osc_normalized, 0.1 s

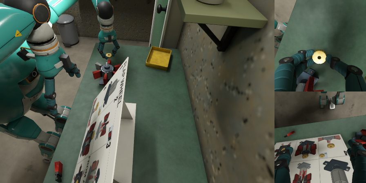R 411 -157 219, 0 0 -100, 0 100 0, 126, tips 0 -75 146, 12 74 147, -12 74 147. L 433 248 54, 0 0 -100, 84 54 0, 23, tips 0 20 145, 12 -21 147, -12 -19 146. Base. Camera 644 -435 591, -4 64 -77, 99 13 6

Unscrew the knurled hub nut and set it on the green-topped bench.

[0.000, 0.000, 0.000, 0.000, 0.000, 0.000, -1.00, 0.000, 0.000, 0.000, 0.000, 0.000, 0.000, 0.000, 0.000, 0.000, 0.000, -0.001, -0.048, 0.000, 0.000, 0.000, 0.87, 0.000, 0.000, 0.000, 0.000, 0.000, 0.000, 0.000, 0.000, 0.000, 0.000, 0.000, 0.000]
